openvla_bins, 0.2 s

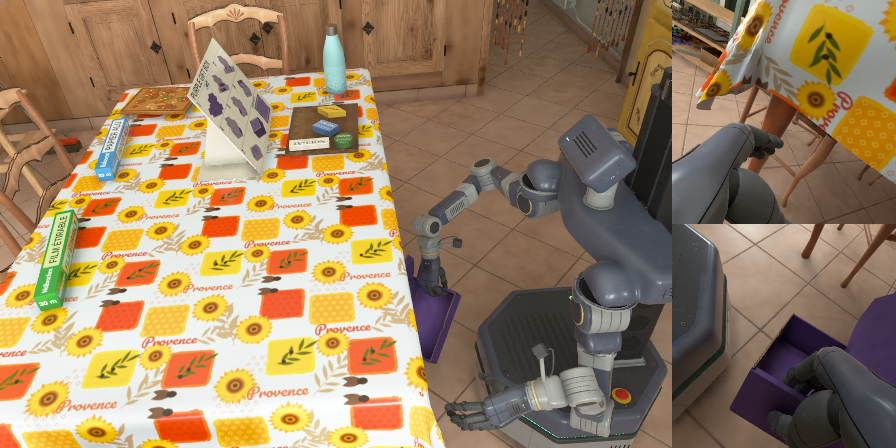R 353 216 1772, 49 57 66, -42 82 -39, 4, tips 17 35 123, 23 55 126, 3 53 125, -12 53 121, -27 53 109. L 292 376 1199, -55 3 84, 73 -47 49, 96, tips 15 12 123, 21 -106 124, 4 -106 125, -12 -107 122, -28 -105 102. Base. Camera 1593, -8 -78 -62

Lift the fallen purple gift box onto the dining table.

127 126 128 119 96 109 0 128 128 128 128 128 128 128 128 128 128 128 128 128 128 128 128 128 128 128 128 128 255 128 128 128 128 128 128 128 128 128 128 128 128 128 128 128 128 128 128
